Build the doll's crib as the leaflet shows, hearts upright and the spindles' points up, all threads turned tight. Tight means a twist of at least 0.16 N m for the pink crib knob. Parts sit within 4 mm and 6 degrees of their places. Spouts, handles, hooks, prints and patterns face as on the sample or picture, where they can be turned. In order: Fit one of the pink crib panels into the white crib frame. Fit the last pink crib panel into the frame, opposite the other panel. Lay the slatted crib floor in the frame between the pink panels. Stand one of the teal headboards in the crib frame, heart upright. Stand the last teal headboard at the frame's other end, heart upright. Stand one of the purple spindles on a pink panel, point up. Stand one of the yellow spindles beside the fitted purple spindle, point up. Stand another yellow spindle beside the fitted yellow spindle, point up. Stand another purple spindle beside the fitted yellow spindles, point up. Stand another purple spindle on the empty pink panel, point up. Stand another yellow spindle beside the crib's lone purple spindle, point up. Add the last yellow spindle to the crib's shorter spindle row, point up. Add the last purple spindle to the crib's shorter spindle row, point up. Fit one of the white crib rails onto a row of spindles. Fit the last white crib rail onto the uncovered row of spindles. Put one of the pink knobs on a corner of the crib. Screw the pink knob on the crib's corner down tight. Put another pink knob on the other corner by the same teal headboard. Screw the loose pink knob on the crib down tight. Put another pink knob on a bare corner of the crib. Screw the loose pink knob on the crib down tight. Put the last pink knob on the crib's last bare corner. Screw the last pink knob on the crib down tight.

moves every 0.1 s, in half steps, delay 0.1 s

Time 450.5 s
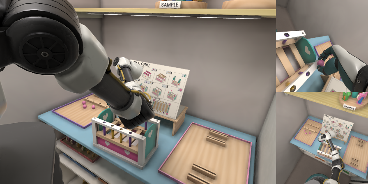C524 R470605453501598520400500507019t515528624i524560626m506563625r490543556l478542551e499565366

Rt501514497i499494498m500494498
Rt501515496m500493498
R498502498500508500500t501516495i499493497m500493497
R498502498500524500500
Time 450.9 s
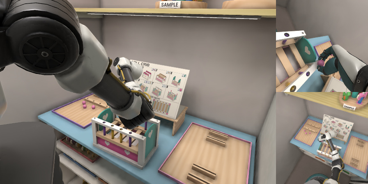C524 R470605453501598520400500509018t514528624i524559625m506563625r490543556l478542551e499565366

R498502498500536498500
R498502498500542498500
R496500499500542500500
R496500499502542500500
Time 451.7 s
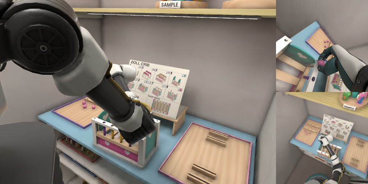C524 R470606453511598516419500559018t514529624i524559625m506563625r490543556l478542551e499572356

R496500501500542498500
R496500499500542498500
R498500498500542500500
R498500500500542500500
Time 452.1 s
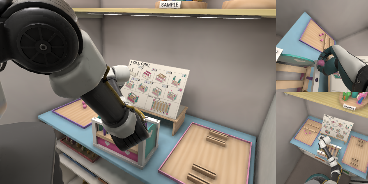C524 R470605453515598512439500579018t514529624i524560625m506563625r490543556l478542551e493576353

R498500498500534500500
R498500498500520498500
hold
hold
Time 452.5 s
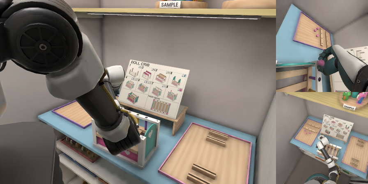C524 R470605453517598509452500588018t514529624i524560625m506563625r490543556l478542551e489578353

hold
R498496498t504515496m500492497
R498492498
hold
hold
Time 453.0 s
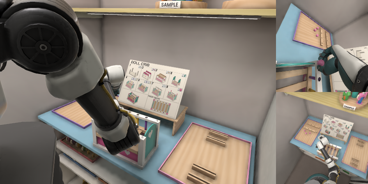C524 R470605453517598509452500588018t516529624i524560625m506563625r490543556l478542551e489578353

hold
Rt501507498i499496499m500496499
R498496498t499500500i500499500m500499500
Rt500498500i500502500m500502500
R498498498t500496500i500504500m500504500
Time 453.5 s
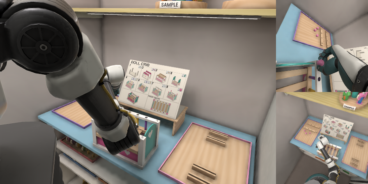C524 R470605453518598509452500588021t516527624i525562626m506564625r490543556l478542551e489578353

R500498500497500507500t500495500i500509500m500506500r500499502l500499501
R502498502494500511500i499508500r500497503l501497503
R507498503490500518500t499498500i499505500r500499505l500499504
R507500503489500522500t499500500r500499503l500499503
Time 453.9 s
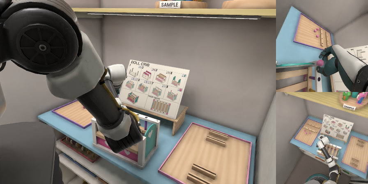C524 R470604453511599506452500588033t516523624i524570626m506570625r490541559l478540553e492576354

R505500503489500520500r500501505l500501504
R502502502492500515500r500499505l501499504
Rr500499505l501499504
R500502498
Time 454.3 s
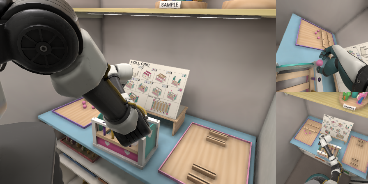C524 R471604454500600500452500588032t515523624i524570626m506570625r490540565l479539558e496573356

hold
hold
R498502498500498500500t500501500i500499500m500499500
R498502500500494500500
R498502500500488500500
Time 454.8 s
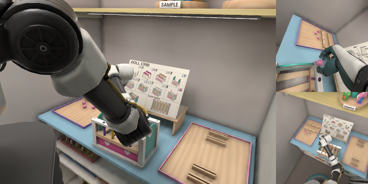C524 R471605454500600500451500587031t515524624i524570626m506570625r490540566l479539559e497573357

R500500498500478500500
R500500498500450500500
R500500498500420500500
R498500500500400500500
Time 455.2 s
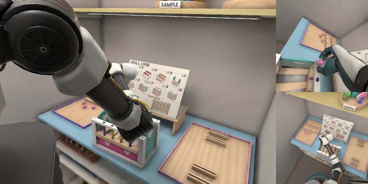C524 R471605454501600500427501568030t515524624i524569626m506569625r490540566l479539559e499569361

R498500500500394500500
R496500501500396500500
R498500500500400500500
R496500499500416502500
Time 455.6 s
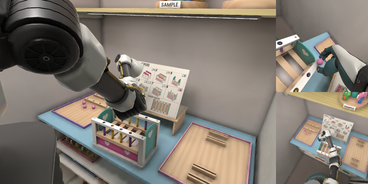C524 R471605454501600500400501506030t515524624i524569626m506569625r490540566l479539559e490559377

R498498498500434500500
R499500496500446500500
R500500498500452498500
R498500498500462500500
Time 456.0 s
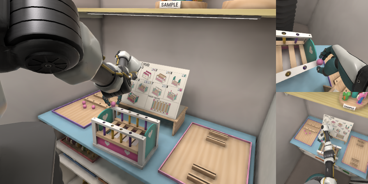C524 R471605454500600500406500467030t515524624i524569626m506569625r490540566l479539559e479547389

R497500496
hold
hold
hold
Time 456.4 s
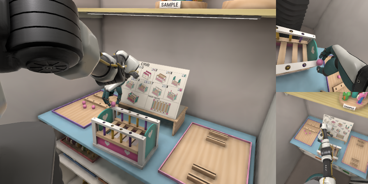C524 R471605454499600500409499458030t515524624i524569626m506569625r490540566l479539559e476543392

hold
Rt500501500i500498500m500499500
Rt500505500i500494500m500495500
R500500498500502498500
R500500498500506498500t500505500i500494500m500495500
R498500498502508500500t500504500i500499500m500495500
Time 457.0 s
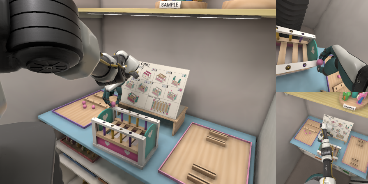C524 R471605454500600499409500459022t515528624i524566626m506565625r490540566l479539559e476543392

R500500498502512500500t500499500m500495500
R500502498500518500500t500501500i500496499m500499500
R500502498500536500500t500506498i499493498m500498498r500500499
R500502498500554500500t501511497i499491498m500495497r500500497l500500498
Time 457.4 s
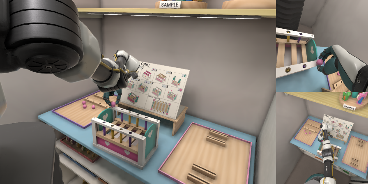C524 R471604454500600500405500469021t515528625i524565626m506563626r490540566l479539559e481550387

R502502498500568500500t501514496i498491497m500494497l501500497
R500502498500582500500t501512497r500500497
R500502498502598500500r500500497l501501497
R500502498502606500500t502512497r500500497
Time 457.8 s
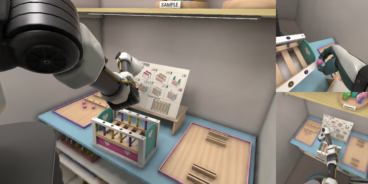C524 R471605454501600499401501516018t515530624i524564626m506562625r490540563l479539556e494562372

R500502498502608502500r500500497l500500498
R498502498502608502500r500500497l500500498
R498502498502606502500
R498502500500608500500
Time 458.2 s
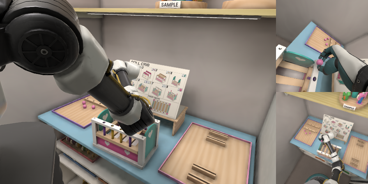C524 R471605454500600500436501577018t515530624i524564625m506562625r490540559l479540554e498571358

R496502501500610500500r500501498l500501498
R496502501500612498500
R496500501502612498500
R498500500502612498500i499492498m500496499r499501499l500501499
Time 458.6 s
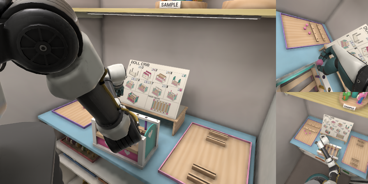C524 R471605454499600499504501600018t514529624i524563625m506562625r490541557l479541552e482580354

R498502500502612498500
R496502503500610498500
R496502503500612498500r500502499
R496500503500612498500
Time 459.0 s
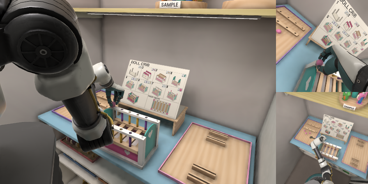C524 R471605453499600500570501571018t514529624i524562625m506562625r490541556l478541551e463578361

R496500503500610498500
R496500503500586498500t505514496i499494498
R496500501500546498500
hold
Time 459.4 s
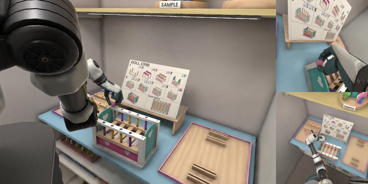C524 R471605454500600501599500515018t513529624i524562625m506562625r490543556l478541551e455570371

R498500500
R498500502498500500500
hold
hold
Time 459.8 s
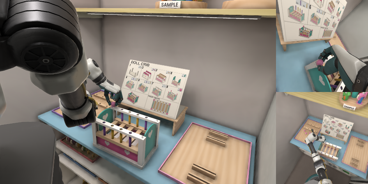C524 R471605453500600500599500512018t514529624i524563625m506562625r490543556l478541551e455570371

R498500502500496500500t504510498i499495499m500497499
R498500502500494500500t501503500i500499500m500499500
R496500503500488500500t500499500i500501500m500501500
R496502503500478500500t500497500i500504500m500504500
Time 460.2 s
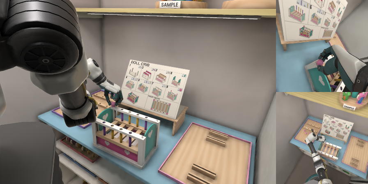C524 R471604454500600500599500514020t513528625i524563626m506562625r490543556l478541551e455570371

R496504501500446500500t500495500i500506500m500507500
R498504498500414500500t501495500m500507500r500499502l501498503
R499502496500394500500t501498500r500498506l501498505
R500500498500390500500i499501500m500501500r500498505l500499504
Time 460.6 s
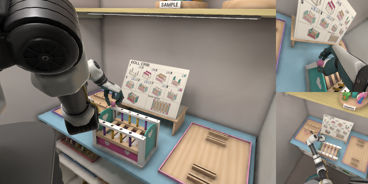C524 R471605454500600500585500553031t514524625i525569626m506570625r490542557l479540552e462577362

R500500498502390500500t501501500r500497504l500499503
R498500498502390500500r500498504
R498500498500388500500l500500502
R498500498500390500500l501500502
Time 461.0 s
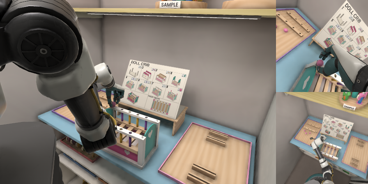C524 R471605454501600500527500596030t514524624i524569626m506570625r490539563l478539556e479580354

R498502498500388502500r500501502
R498502498500390502500l501500502
R500500500498390502500
R500500500498394502500l500500502
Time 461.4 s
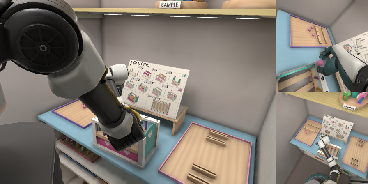C524 R470605454501600500454500589030t515524624i524569626m506570625r490540565l479539558e497572357

R500500500498394502500l500500501
R500500500500394502500
R498498500500396502500
R498500500500396500500
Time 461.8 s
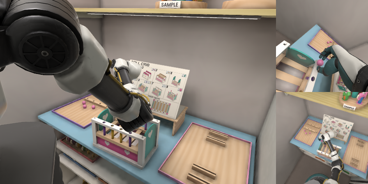C524 R471605454501600500408500538030t515524624i524569626m506570625r490540566l479539560e495563371

R498500498500408500500
R496500499500428500500
R498500498500444500500
R498500498500452500500
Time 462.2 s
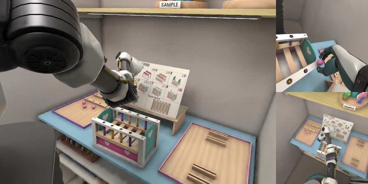C524 R471605454500600500401500483030t515524624i524569626m506570625r490540566l479539560e483552385

R500498498500456498500
R497500496500470498500
hold
hold
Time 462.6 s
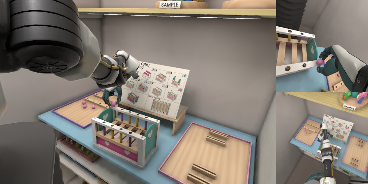C524 R470605454500600500409500459030t515524624i524569626m506570625r490540566l479539560e476543392

hold
R500500498500500500500
hold
hold
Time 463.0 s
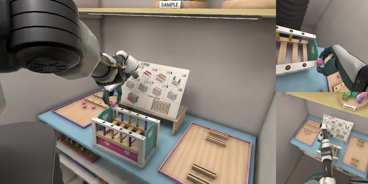C524 R471605454500600500409500458030t515524624i524569626m506570625r490540566l479539560e476542392

hold
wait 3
R499500496
hold
hold
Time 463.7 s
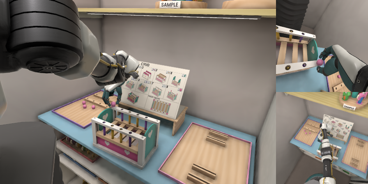C524 R471605454500600500409500458030t515524624i524569626m506570625r490540566l479539560e476543392

hold
R498500498500502500500t500506500i500494500m500495500
hold
R500500498500504500500i500494500m500495500
R500500498500508500500t501500500i500493500m500495500
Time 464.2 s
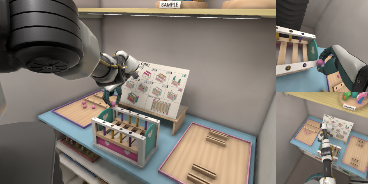C524 R471605454500600500408500460022t515528625i524565626m506565625r490540566l479539560e476543392

R499502496500512500500i500498500m500495500
R499502496502518500500i500499499m500494500
R500502498502536500500t501507498i499495498m500499499
R500502498500556500500t501512497i499493498m500498498r500501498l500500498
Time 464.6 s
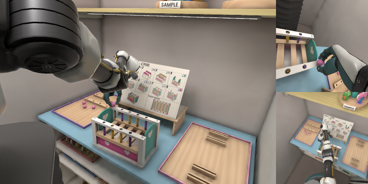C524 R470605454500600500404500472021t515527625i524563626m506562626r490540566l479539560e481551387

R502502498500568500500t501516496i499491498m500496497r500500497
R500502498500582500500m500494497l501500497
R500502498500596500500i498490497r500500497
R497502496500606500500r500500497l501501497
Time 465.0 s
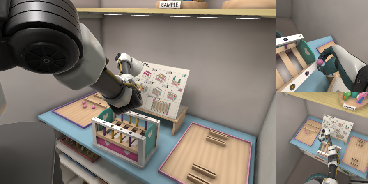C524 R471605454501600500403501525018t514529624i525563626m506563625r490540563l479539557e494562372

R497502496502608502500
R498500498502606502500t503513497r500500497l500500498
R498502498502606500500t504513497l500500498
R498502498500608500500
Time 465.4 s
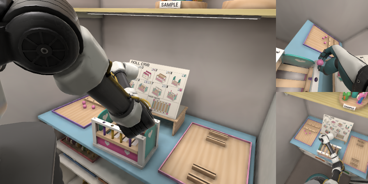C524 R471605454500600500443500582019t513529624i524562626m506563625r490540559l479540554e498572358

R498502498500610500500r500501498l500501498
R498502498500612500500
R498500500500612498500
R498500500500612498500t505513496r499501499l500501499
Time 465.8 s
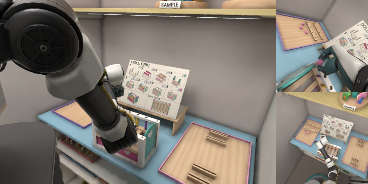C524 R471605454499600500513500599019t513529624i524562626m506562625r491541557l479541552e482580354

R498502498499612496500
R496502499499612496500
R496500501499612496500t504514496r500501499
R496500501500612498500
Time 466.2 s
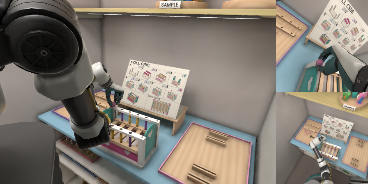C524 R471605454499600500577501564019t514529624i524562626m506562625r490542557l478541551e463578361

R496500501500610498500
R496500501500586498500
R496498501498546498500
hold
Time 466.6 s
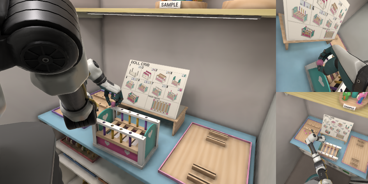C524 R471605454500600500599500513018t514529624i524562626m506562625r490542556l478541551e455570371

hold
R496500501500500498500i499492498r500501499
R496500501500498498500t502507499i499496499m500498499
R496500501500494500500t500499500i500501500m500501500r500499500
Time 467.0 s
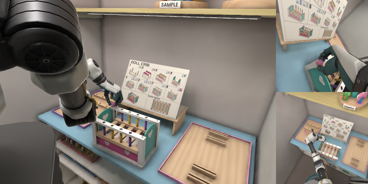C524 R471605454500600500599500512019t514529624i524562626m506562625r490543556l478541551e455570371

R496500501500488500500t500497500i500502500m500502500r500499500
R496500501500478500500t500496500i500504500m500504500
R496502499500446500500t501495500i500507500m500506500r500499502l500499501
R498502498500414500500t501498500i500505499m500506500r500499506l501497503
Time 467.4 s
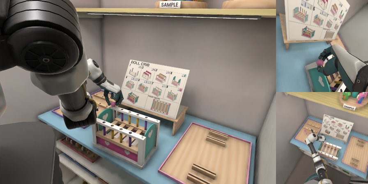C524 R470605454500600500596500529027t514525624i524567626m506567625r490542556l478541551e456573368

R499502496500394498500r500499506l500498505
R500500498500390500500t501501500m500501500
R500500498500388500500m500499500r500500502l500500502
R500500498500390500500r500500502l501500502
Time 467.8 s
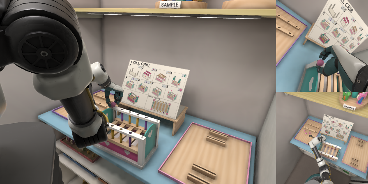C524 R471605454500600500552500585031t515524624i524569625m506570625r490541562l478539556e470580357

R498502498500390500500r500500502
R498502498500390502500r500500502
R498502498500390502500r500500502l500500502
R500500498500390502500
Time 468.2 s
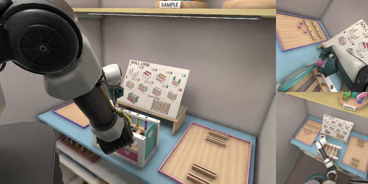C524 R470605454501600500481500598030t515524624i524569625m506569625r490541565l479539558e489577354

R500500498500390502500
R500500500500392502500l500500501
R500502500498394502500
R500500500498396502500
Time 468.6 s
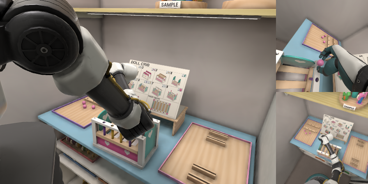C524 R471605454501600500421501561030t515524624i524569625m506569625r490541566l479539559e498568363

R500498500498396502500
R498500500500398500500
R496500501500410500500
R496500499500428500500
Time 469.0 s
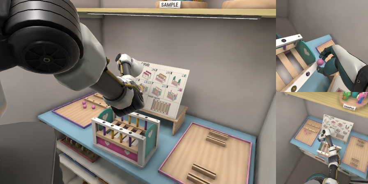C524 R471605454500600500400500498030t515524624i524569625m506569625r490541566l479539560e488558379

R498498498500442500500
R500500498500448500500
R500500498500456500500
R497500496500472498500
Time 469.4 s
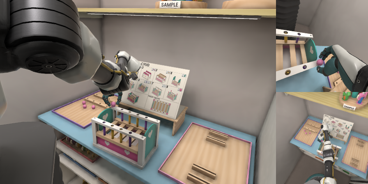C524 R471605454499600500407499463030t515524624i524569625m506569625r490541566l479539560e477545391

hold
hold
R499500496500502500500t500502500i499499500m500498500
Rt500505500i499496500m500496500
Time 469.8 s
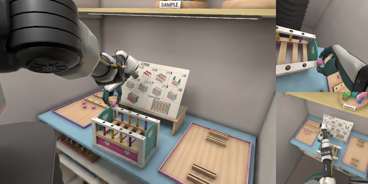C524 R470605454500600500409500459030t515525624i524569625m506569625r490541566l479539560e476543392

R500500498500506500500m500496500
R500500498502508500500t500502500i500496500m500496500
R500502498502512500500t500499500i500496500m500495500
R497502496500518500500
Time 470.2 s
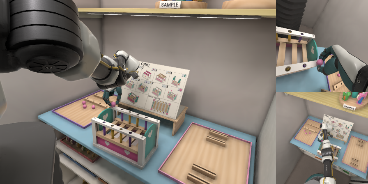C524 R471605454500600500407500463023t515527625i523565625m506564625r490541566l479539560e478547390

R500502498500536500500t500501500i500501500m500501500
R502502498500556500500t501507499i500499500m500499499l500500499
R502502498500568500500t501512497i500498499m500497498r500500497l501500498
R499500496500582500500t501514496i499494498m500494497l501500497
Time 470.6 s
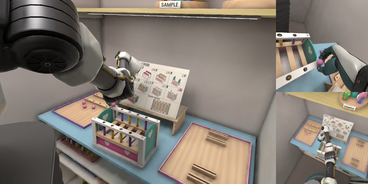C524 R471605454501600500400501495020t515529624i524565625m506564625r490541565l479539559e487557380

R497500496500596500500t501511497m500494498
R495500497500606502500t501511497i499493498m500493498r500500497l501500497
R496500499502606502500t502511497
R496500499502606502500i499494499r500500497l501501498
